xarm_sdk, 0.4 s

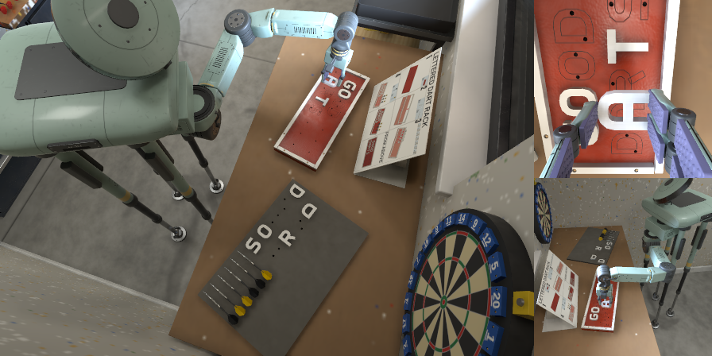R 727 199 95, -1 -1 -100, -79 62 0, 49. Base. Camera 406 -585 1096, 2 37 -93, 99 -11 -3
arm.set_servo_cartesian([727.0, 198.6, 94.6, -180.0, -0.9, -128.0])
arm.set_gripper_position(347)
base.move(0.0, 0.0, 0.0)

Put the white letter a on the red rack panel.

arm.set_servo_cartesian([744.7, 230.7, 60.8, -180.0, 0.1, -127.7])
arm.set_gripper_position(249)
